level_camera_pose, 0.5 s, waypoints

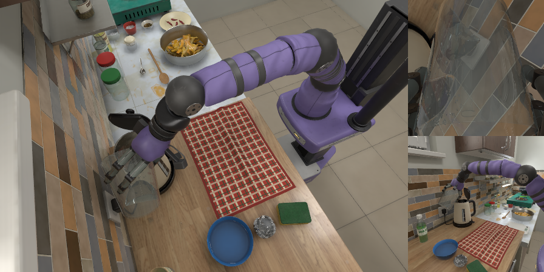R -199 542 212, -59 75 -29, -37 -57 -73, 101, tips 18 -60 148, 18 57 148, -18 61 149, -18 -64 148. Camera 825, -4 87 49, 100 4 0
R450635303441575471463443427101t500500500i500500500m500500500r500500500

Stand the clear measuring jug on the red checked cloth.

R456630301440577478480459411086t501537498i498437488m497457501r497546502
